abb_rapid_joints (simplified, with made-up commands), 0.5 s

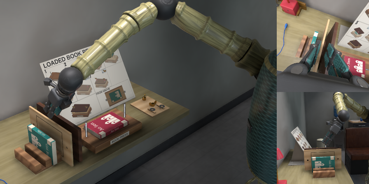R joints 120 13 45 80 91 69 105, 953 -116 225, 41 -40 -82, -70 -72 0, 23. Torso joints 617. Camera 629 1368 1139, -1 -87 -49, -100 -1 3
MoveAbsJ [120.2,13.5,45.4,79.8,91.2,69.3,104.6], v10, fine, tool0;
g_MoveTo 22.6;
Set_torso [616.7];

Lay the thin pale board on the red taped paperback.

MoveAbsJ [117.3,13.5,44.4,77.4,89.8,67.2,104.1], v100, fine, tool0;
